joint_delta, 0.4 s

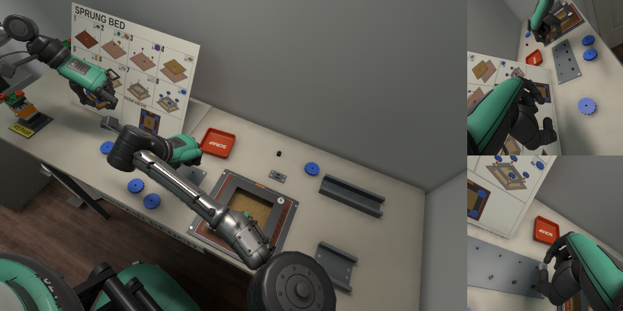R joints 91 13 -87 108 47 -95 90, 441 88 62, 0 0 -100, 100 2 0, 4, tips 18 33 107, 19 59 108, 6 44 65, -10 42 57, -22 41 52. L joints 105 96 -91 112 118 -70 -48, 403 355 109, 0 0 -100, -49 87 0, 14, tips 17 -26 107, 17 -68 107, 7 -43 74, -10 -41 66, -22 -39 59. Torso joints 251. Base. Camera 257 -211 603, 45 34 -83, 65 -76 4

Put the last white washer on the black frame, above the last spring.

R488666522543512583383496t500504499i501496498m500500501r500500500l501499500 L501500501500500499500501t500500500i500500500m500500500r500500500l500500500 B500500500
